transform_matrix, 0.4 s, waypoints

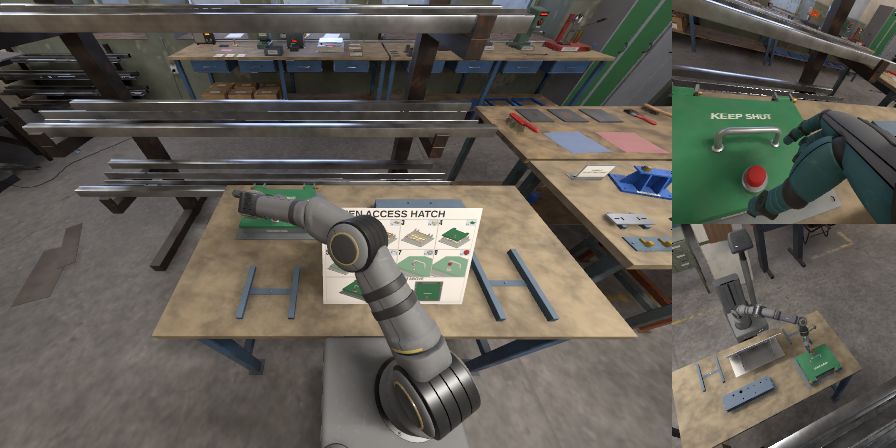R 570 372 118, 27 32 -91, 77 -64 0, 47, tips 12 -2 104, 12 80 105, 5 36 62. Base. Head 0 49. Camera 18 160 677, 66 0 -75, 0 -100 0
matrix: 0.581 0.768 0.272 0.570 0.697 -0.641 0.322 0.372 0.421 0.002 -0.907 0.118; gripper: 0.047; thumb: 0.012 -0.002 0.104; index: 0.012 0.080 0.105; middle: 0.005 0.036 0.062
base: 0.000 0.000 0.000
head: 0.000 0.851

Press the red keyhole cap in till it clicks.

matrix: 0.581 0.768 0.269 0.511 0.698 -0.641 0.320 0.371 0.418 0.002 -0.908 0.195; gripper: 0.048; index: 0.013 0.081 0.105; middle: 0.005 0.036 0.063
head: -0.002 0.850
